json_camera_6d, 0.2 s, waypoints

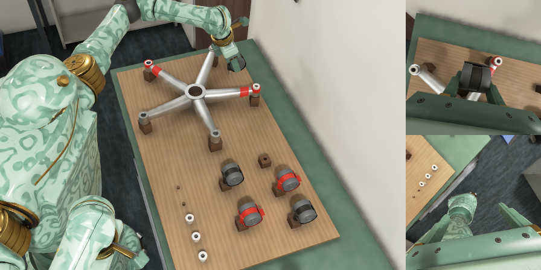R -190 275 899, -1 60 80, -20 78 -59, 110. L 105 -245 1473, 31 48 82, 31 76 -57, 49. Base. Camera 1189, 1 -61 -80
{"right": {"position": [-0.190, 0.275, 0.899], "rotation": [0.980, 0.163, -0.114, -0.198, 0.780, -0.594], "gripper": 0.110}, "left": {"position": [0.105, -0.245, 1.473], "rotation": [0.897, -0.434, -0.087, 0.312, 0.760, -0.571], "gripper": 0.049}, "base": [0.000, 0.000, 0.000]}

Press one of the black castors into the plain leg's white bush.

{"right": {"position": [-0.190, 0.275, 0.899], "rotation": [0.980, 0.162, -0.115, -0.198, 0.780, -0.594], "gripper": 0.110}, "left": {"position": [0.088, -0.289, 1.502], "rotation": [0.897, -0.434, -0.086, 0.314, 0.761, -0.567], "gripper": 0.039}, "base": [0.000, 0.000, 0.000]}
